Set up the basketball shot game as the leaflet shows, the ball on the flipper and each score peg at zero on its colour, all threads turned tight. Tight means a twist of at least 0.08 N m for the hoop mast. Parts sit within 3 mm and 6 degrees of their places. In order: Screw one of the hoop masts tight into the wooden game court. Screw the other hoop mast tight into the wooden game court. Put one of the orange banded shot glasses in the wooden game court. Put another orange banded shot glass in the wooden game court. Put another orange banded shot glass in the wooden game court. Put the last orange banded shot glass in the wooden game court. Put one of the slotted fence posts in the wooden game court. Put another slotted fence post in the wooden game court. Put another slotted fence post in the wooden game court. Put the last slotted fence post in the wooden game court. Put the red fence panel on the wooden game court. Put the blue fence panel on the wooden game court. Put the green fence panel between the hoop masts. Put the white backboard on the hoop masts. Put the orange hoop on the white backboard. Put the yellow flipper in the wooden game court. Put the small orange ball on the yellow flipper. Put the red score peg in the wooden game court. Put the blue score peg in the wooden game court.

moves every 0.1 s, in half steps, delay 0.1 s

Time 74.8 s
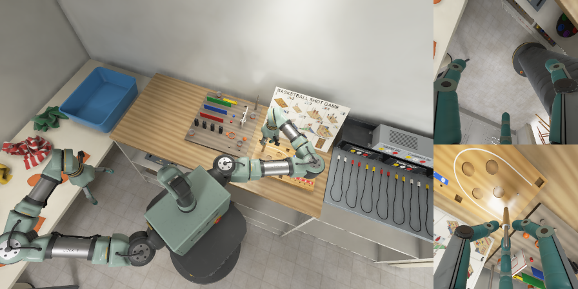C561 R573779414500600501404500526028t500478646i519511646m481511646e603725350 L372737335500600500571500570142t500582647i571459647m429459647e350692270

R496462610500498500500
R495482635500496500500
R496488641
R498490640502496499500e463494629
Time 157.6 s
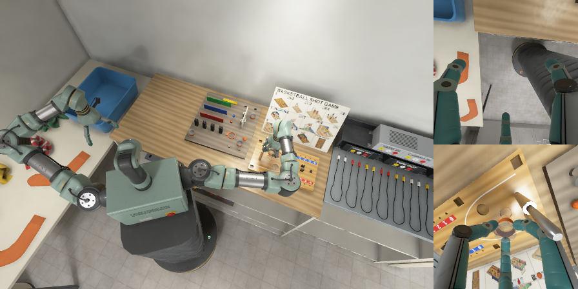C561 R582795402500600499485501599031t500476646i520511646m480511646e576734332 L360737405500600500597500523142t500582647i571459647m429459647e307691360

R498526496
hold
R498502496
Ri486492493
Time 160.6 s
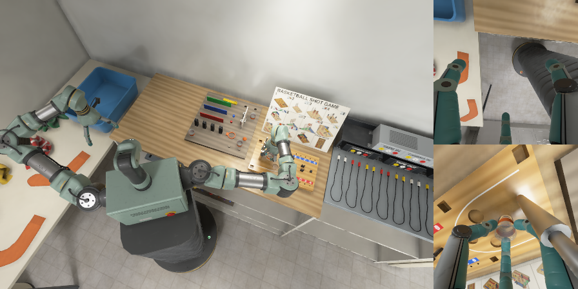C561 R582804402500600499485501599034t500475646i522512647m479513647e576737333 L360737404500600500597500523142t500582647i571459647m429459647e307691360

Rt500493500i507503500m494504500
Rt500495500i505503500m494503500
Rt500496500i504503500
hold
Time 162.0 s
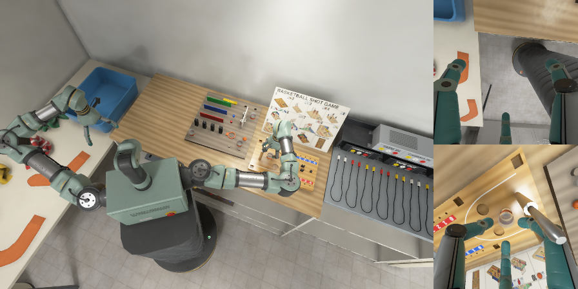C561 R582789402500600499485501599050t500467646i528516647m471516646e576733332 L360737404500600500597500523142t500582647i571459647m429459647e307691360

R495364512
R490384528500494500500
R484414548500484500500
R481450564500474500500
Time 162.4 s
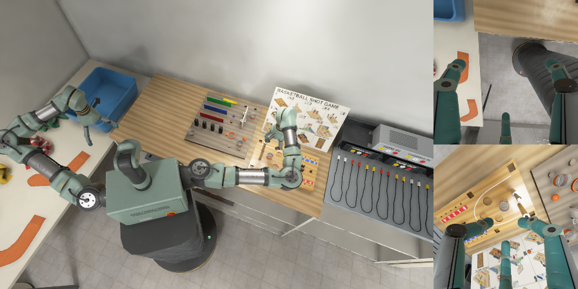C561 R581768405500600500484500599050t500467646i528516647m471516646e577725335 L360737404500600500597500523142t500582647i571459647m429459647e307691360

R480480575500464500500
R476504584500458500500
R474520594500454500500
R472530602500452500500
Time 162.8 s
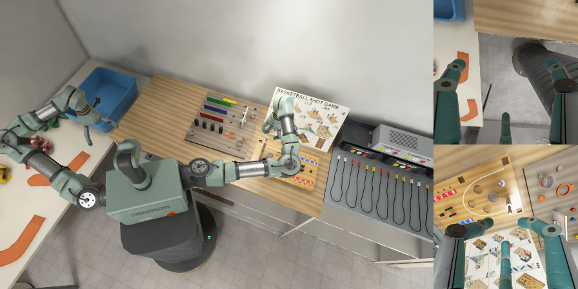C561 R577766420500600499460501592050t500467646i528516647m471516646e577722352 L360737405500600500597500523142t500582647i571459647m429459647e307691360

R470534608502454499500
R468534609502454499500
R468534609502454499500
R470534608502454499500
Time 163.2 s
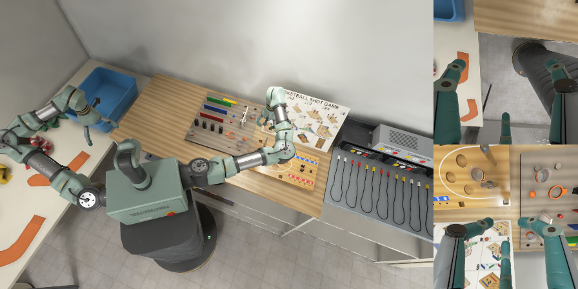C561 R572772439500600499437501578050t500467646i528516647m471516646e573724370 L360737405500600500597500523142t500582647i571459647m429459647e307691360

R471534609503454501500
R470534608503454501500
R470532608502454499500e443514613
R471532601502454499500e439508608
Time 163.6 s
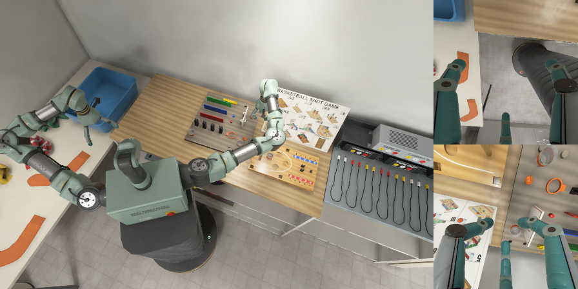C561 R568778456499600500420500560050t500467646i528516647m471516646e567727383 L360737405500600500597500523142t500582647i571459647m429459647e307691360

R474530590502454499500
R480540571502462499500
R485558553502476499500
R490568532
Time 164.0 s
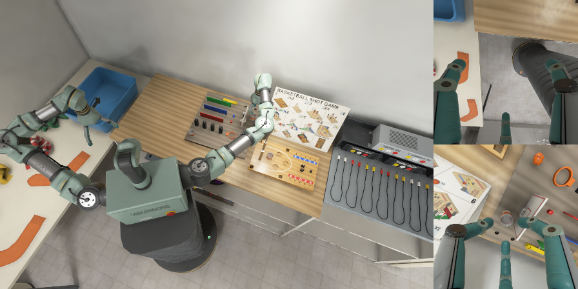C561 R563784471499600500408499539050t500467646i528516647m471516646e557729399 L360737405500600500597500523142t500582647i571459647m429459647e307691360

R494560514
R497540504
R499520498
hold
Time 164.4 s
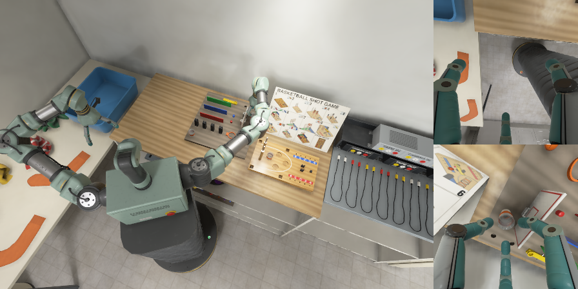C561 R563794474500600500407500536050t500467646i528516647m471516646e553733404 L360737405500600500597500523142t500582647i571459647m429459647e307691360

hold
hold
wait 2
R498512496
R497526495
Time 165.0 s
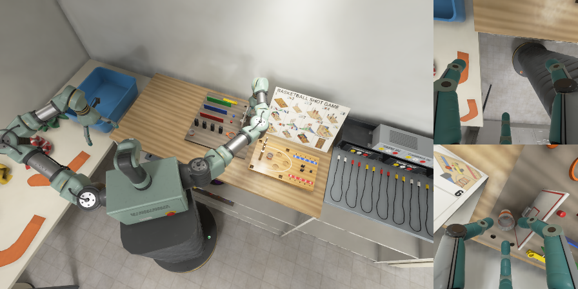C561 R563795474500600500407500536050t500467646i528516647m471516646e553734404 L360737405500600500597500523142t500582647i571459647m429459647e307691360

R495540496
R496540497
R496530497
R498514496
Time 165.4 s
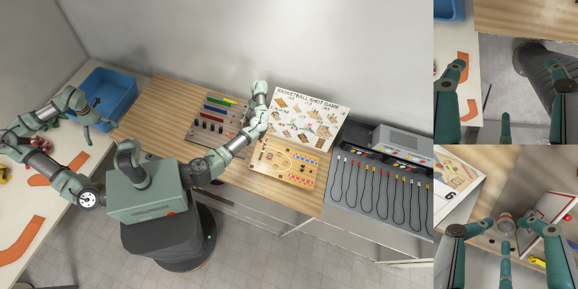C561 R562801474500600500407500537050t500467646i528516647m471516646e552737404 L360737404500600500597500523142t500582647i571459647m429459647e307691360

hold
hold
hold
hold
Rt500504500i496498500m504498500
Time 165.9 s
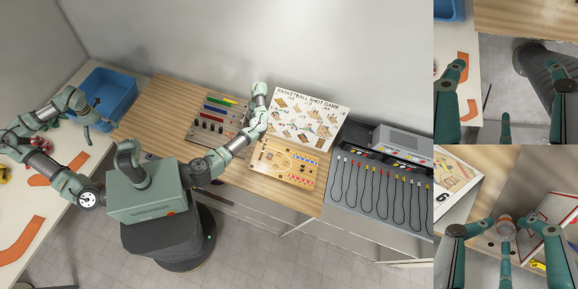C561 R562803474500600500407500537050t500467646i528516647m471516646e552738404 L360737404500600500597500523142t500582647i571459647m429459647e307691360

hold
Rt500504500i496498500m504498500
Rt500504500i496498500m504498500
Rt500504500i496498500m504498500
Rt500504500i496498500m504498500
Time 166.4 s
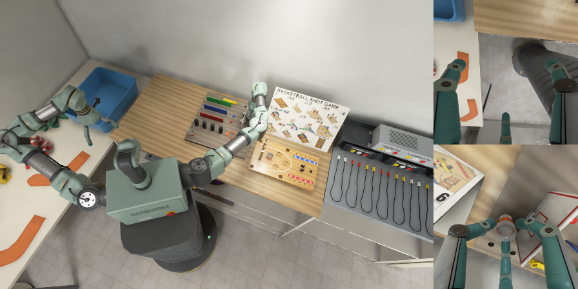C561 R563803474500600500407500537040t500472646i524514647m476514646e552738404 L360737405500600500597500523142t500582647i571459647m429459647e307691360

Rt500504500i496497500m504498500
Rt500499500i496497500m504498500
Rt500499500i500500499m501499500
Rt500505498i493496497m505496497
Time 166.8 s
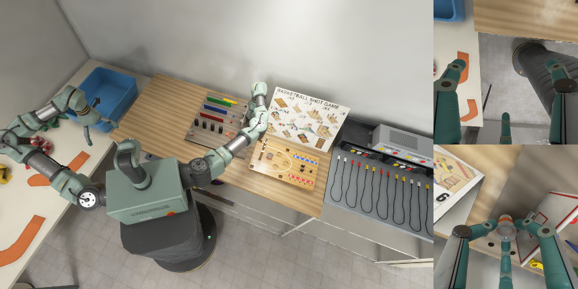C561 R562803474500600500407500537034t500475647i522512647m479512647e552738404 L360737404500600500597500523142t500582647i571459647m429459647e307691360

Rt500512496i488493494m511494495
Rt500515495i483490492m516491492
R498492496t500511496i486492494m514493494
R498482496t500508497i489493495m511494495
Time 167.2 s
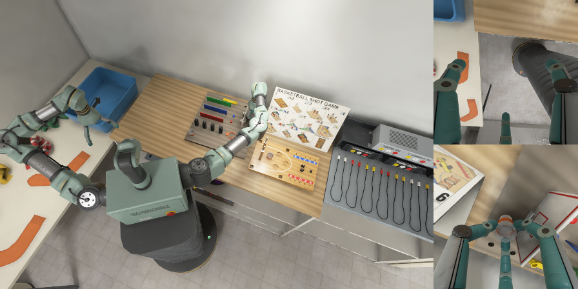C561 R563803474500600500407500537030t500476646i520512646m480511646e552738404 L360737405500600500597500523142t500582647i571459647m429459647e307691360

R498478496
hold
hold
hold
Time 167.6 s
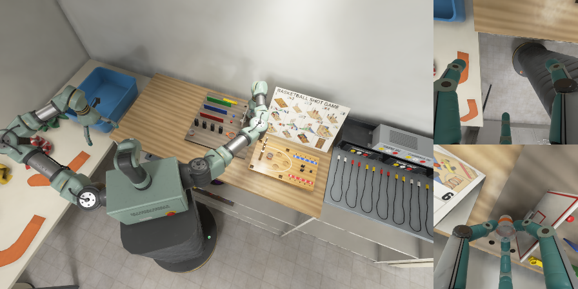C561 R563801474500600500407500537031t500476646i520512646m480511646e552737404 L360737404500600500597500523142t500582647i571459647m429459647e307691360

hold
R498478496
R502458490
R517436471
R533432447500498500500
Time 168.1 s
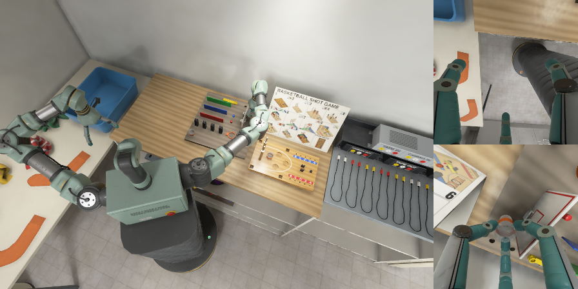C561 R563797474500600500407500537031t500476646i520512646m480511646e554734402 L360737405500600500597500523142t500582647i571459647m429459647e307691360

R555446420500496500500m511495495
R568468400500492500500
R577488388500492500500
R580494385500492500500
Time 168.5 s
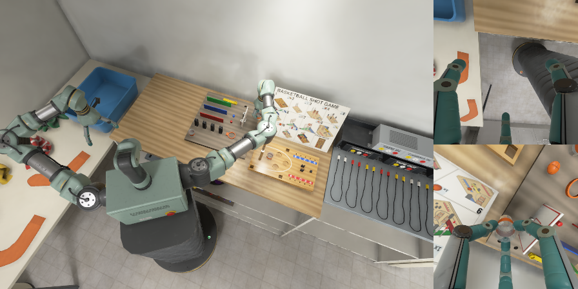C561 R571790463500600500406500535031t500476646i520512646m480511646e562731393 L360737404500600500597500523142t500582647i571459647m429459647e307691360

R578496385500492500500
R578496385498492501500
R575496383498492501500
R574496381498492501500
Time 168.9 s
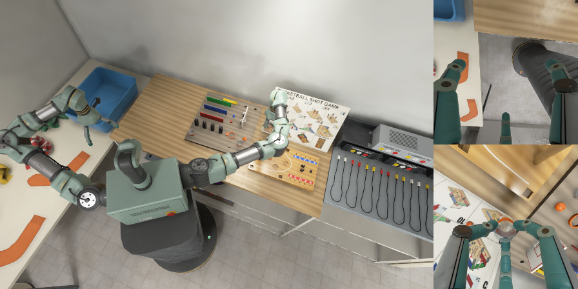C561 R586790442500600500404500529031t500476646i520512646m480511646e573726371 L360737404500600500597500523142t500582647i571459647m429459647e307692360

R570494378500492500500
R566496376500492500500m512496495
R558494373500492500500e512472401
R548496370e508474402
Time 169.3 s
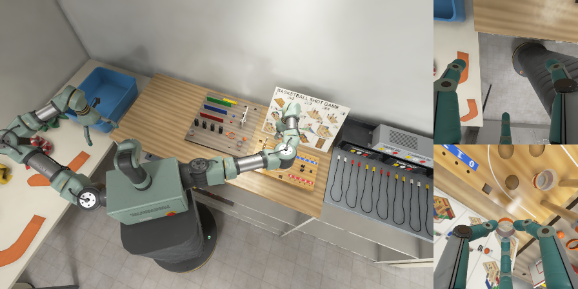C561 R597789425500600500403500525031t500476646i520512646m480511646e576722358 L360737404500600500597500523142t500582647i571459647m429459647e307692360

R531496367500494500500e501478389
R516504366499494498500
R506526389
R501550419498496501500
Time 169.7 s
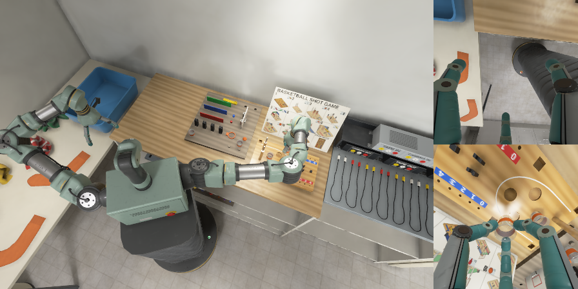C561 R605790403500600500402500522031t500476646i520512646m481512646e577718339 L360737404500600500597500523142t500582647i571459647m429459647e307691360

R499558458
R499548480t500510496i487492494m512494495
R500528496t500511496i486492494m513494495
R499514498m513494494
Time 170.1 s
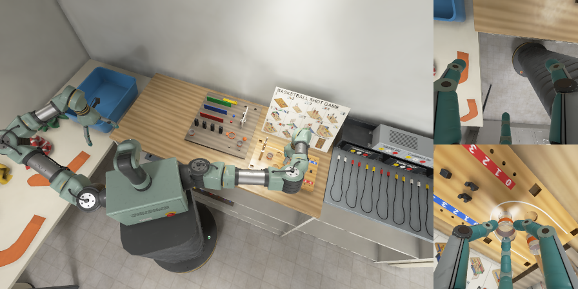C561 R605798393500600499402500520031t500476646i520512646m481512646e576718332 L360737404500600500597500523142t500582647i571459647m429459647e307691360

hold
hold
hold
hold
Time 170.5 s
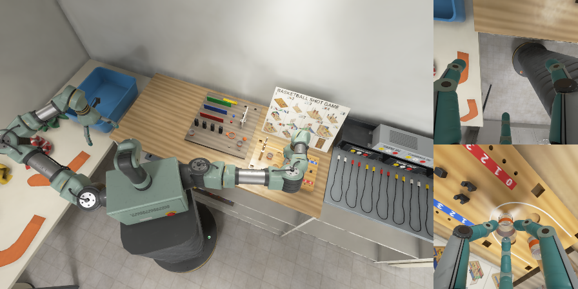C561 R605801393500600499402500520030t500477646i520512646m481512646e576719333 L360737404500600500597500523142t500582647i571459647m429459647e307691360

hold
R499498498501500497500
R498500496
R498504496
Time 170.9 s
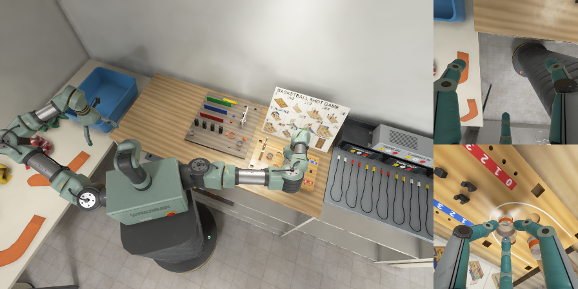C561 R605801393500600499402500520030t500477646i520512646m481512646e576719333 L360737405500600500597500523142t500582647i571459647m429459647e307691360

R498508496
R497512499
R497512499
hold
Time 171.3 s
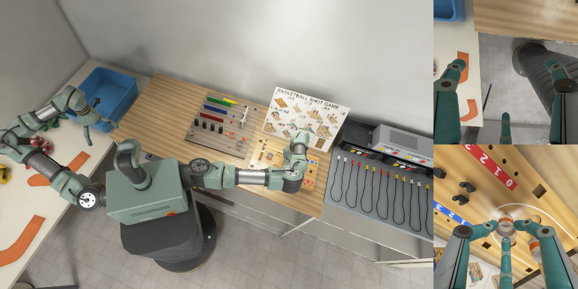C561 R605802393501600499402501520030t500477646i520512646m481512646e576719333 L360737404500600500597500523142t500582647i571459647m429459647e307691360

R498502496
hold
hold
Rt500508497i488493495m511495496
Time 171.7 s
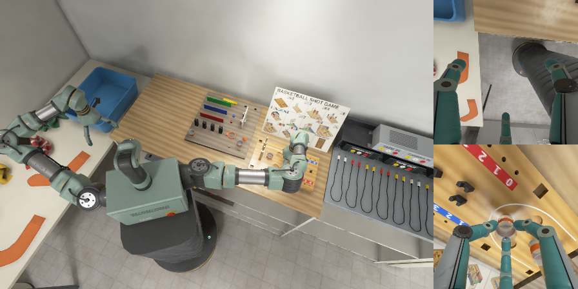C561 R605804393501600499402501520030t500477646i520512646m481512646e577720333 L360737404500600500597500523142t500582647i571459647m429459647e307691360

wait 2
R499498498t500504499i494496498m506498498
Rt500501500i500499500m501500500
Rt500499500i501501500m499501500
Rt500497500i502501500m498501500
Rt500496500i503502500m497502500
Rt500492500i507504500m493504500
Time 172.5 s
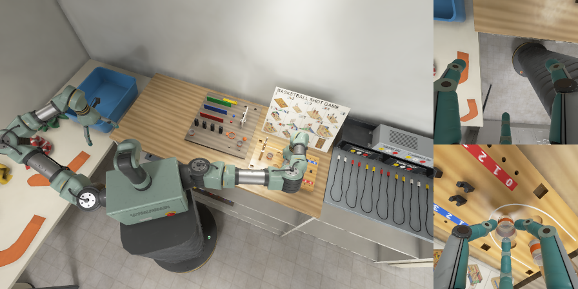C561 R605804393501600499402501520036t500473647i522514647m478513646e577720333 L360737404500600500597500523142t500582647i571459647m429459647e307691360

Rt500494500i506503500
Rm495502500
hold
hold
hold
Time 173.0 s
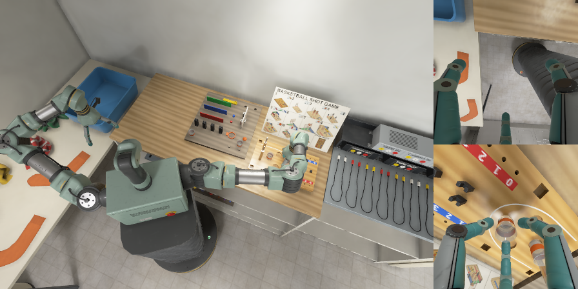C561 R605804393501600499402501520049t500467647i528517647m472516647e577720333 L360737404500600500597500523142t500582647i571459647m429459647e307691360

hold
R499486498
R499470498e499500494
R498444496e498486492
R498418496e496474488
R496394497e495460489
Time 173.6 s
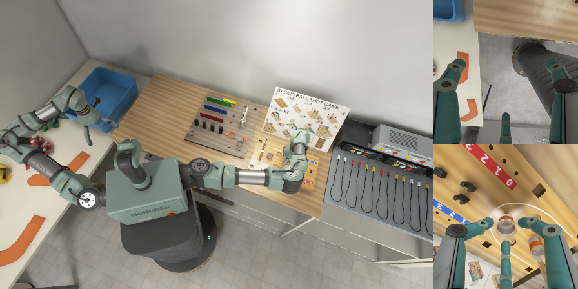C561 R605800393501600500402501520049t500467647i528517647m472516647e576719332 L360737405500600500597500523142t500582647i571459647m429459647e307691360

R493376499e495454494
R480374506e493454495
R461380516e494458501
R432400530
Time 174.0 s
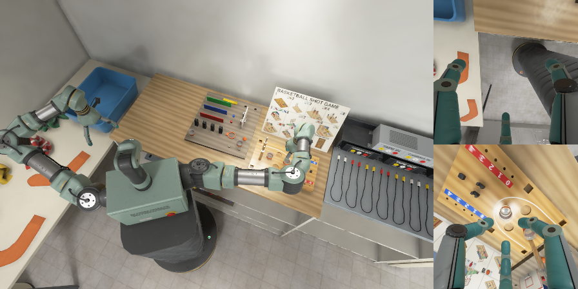C561 R604781393501600500402501520049t500467647i528517647m472516647e575712329 L360737404500600500597500523142t500582647i571459647m429459647e307692360

R408426540
R391454550
R382472554
R378482556501500502500
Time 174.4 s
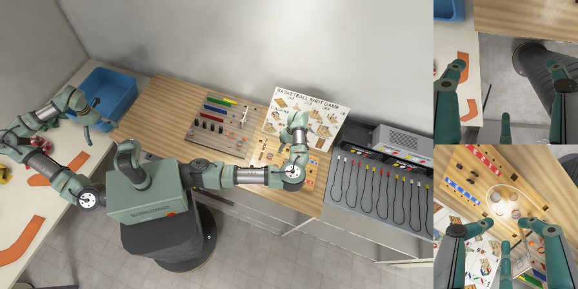C561 R591767399501600499402501520049t500467647i528517647m472516647e574707331 L360737404500600500597500523142t500582647i571459647m429459647e307691360

R377486554
R377488554e509524561
R379488553e508528572
R377490554e506538587
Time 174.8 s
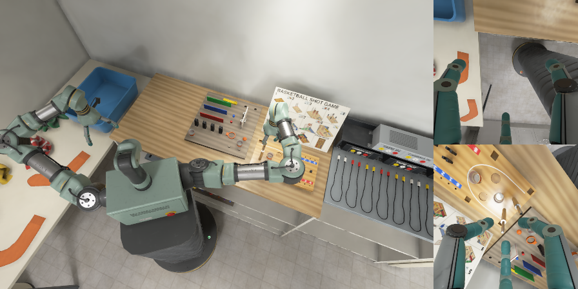C561 R571765409501600500402501520049t500467647i528517647m472516647e575708338 L360737405500600500597500523142t500582647i571459647m429459647e307691360

R377494554501500502500
R383512552
R394540548
R417572536
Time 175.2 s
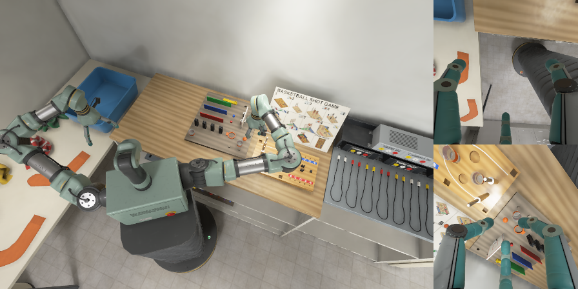C561 R548765419501600500402501520049t500467647i528517647m472516647e575717357 L360737405500600500597500523142t500582647i571459647m429459647e307691360

R446602521
R471614508
R488612499
R496592497
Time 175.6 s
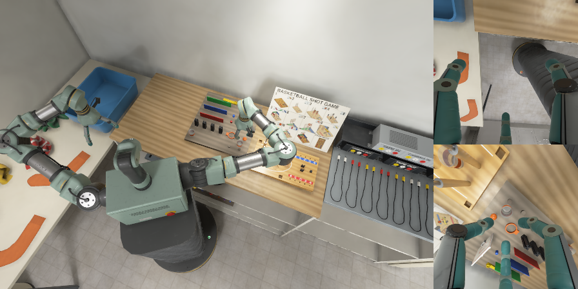C561 R539780423501600499402501520049t500467647i528517647m472516647e575720363 L360737405500600500597500523142t500582647i571459647m429459647e307691360

R498566496
R499540498
R497520499
R499508498
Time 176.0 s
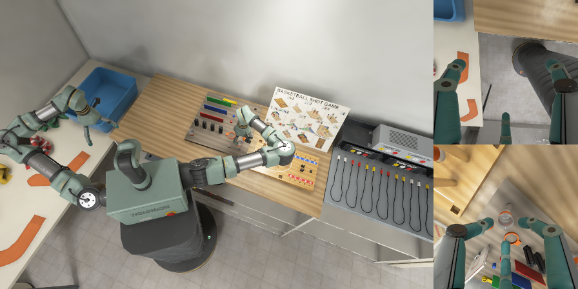C561 R538794423500600500402500520049t500467647i528517647m472516647e574722364 L360737404500600500597500523142t500582647i571459647m429459647e307691360

hold
hold
hold
R499512498
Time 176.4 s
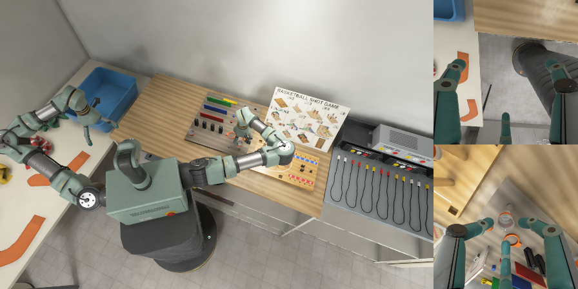C561 R538795423500600500402500520049t500467647i528517647m472516647e574722364 L360737404500600500597500523142t500582647i571459647m429459647e307691360

R497528499
R497542499
R498544496
R498530496
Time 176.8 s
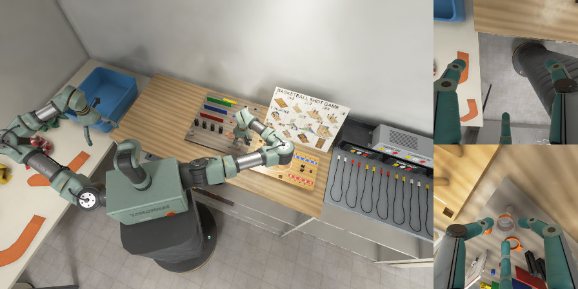C561 R538801423500600500402500520049t500467647i528517647m472516647e574724365 L360737405500600500597500523142t500582647i571459647m429459647e307691360

hold
R499502498
hold
hold
Rt500504500i496497500m503498500
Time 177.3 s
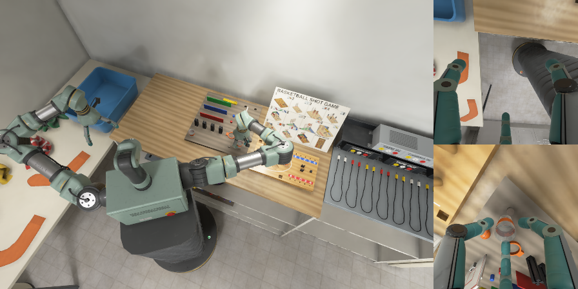C561 R538803423500600500402500520049t500467647i528517647m472516647e574724366 L360737404500600500597500523142t500582647i571459647m429459647e307691360

Rt500505500m504497500
Rt500505500i495497500
Rt500505500i495497500m504498500
Rt500505500i495497500m504498500
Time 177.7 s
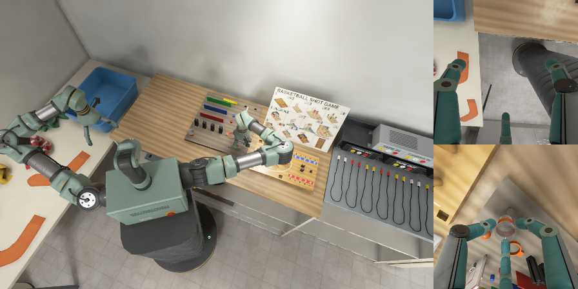C561 R538803423500600500402500520039t500473647i524514647m476514646e574724366 L360737405500600500597500523142t500582647i571459647m429459647e307691360

Rt500505500i495497500m504498500
Rt500505500i495497500m504498500
Rt500499500i500500499m502499500
Rt500505498i493496497m506496498
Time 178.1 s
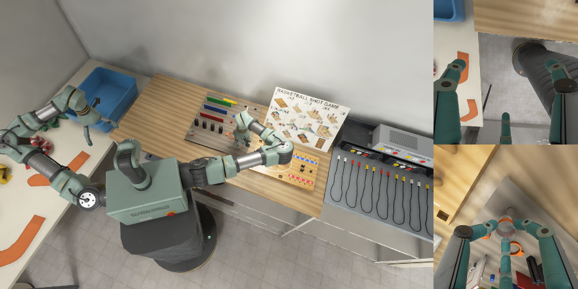C561 R538803423500600500402500520033t500476647i521512648m478513647e574724366 L360737404500600500597500523142t500582647i571459647m429459647e307691360

Rt500510495i487492493m512493494
R498496496t500513495i484491493m514492493
R498488496t500510496i488493495m511494495
R498480496
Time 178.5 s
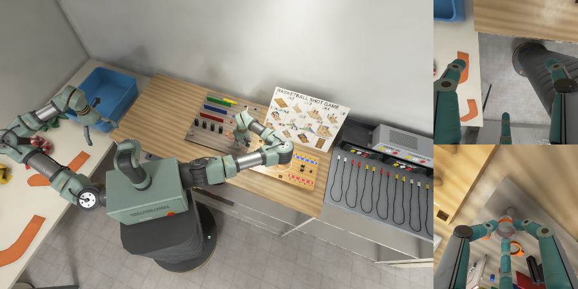C561 R538803423500600500402500520030t500477646i520511646m480512646e574724366 L360737405500600500597500523142t500582647i571459647m429459647e307691360

R499480498
hold
hold
hold
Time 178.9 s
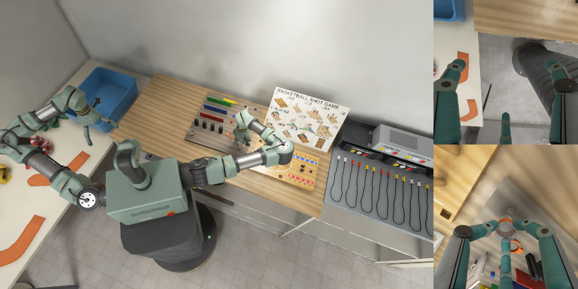C561 R538801423500600500402500520030t500477646i520511647m480512646e574724365 L360737404500600500597500523142t500582647i571459647m429459647e307691360

R499478498
R499458498
R502426499
R508404498
R528390501
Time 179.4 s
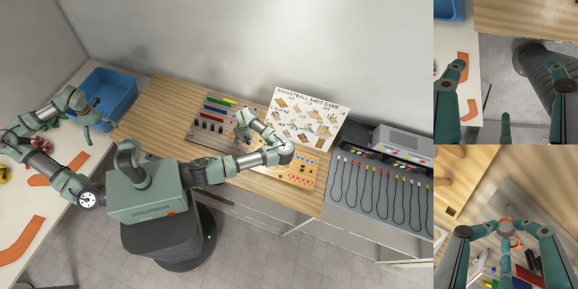C561 R539796423500600500402500520030t500477646i520511647m480512646e574722364 L360737405500600500597500523142t500582647i571459647m429459647e307691360

R550390506
R582410512i487493494m511493495
R605434516t500511496i485492493m512492494e502490483
R622458518t500510496i487493494m511493495e502496490
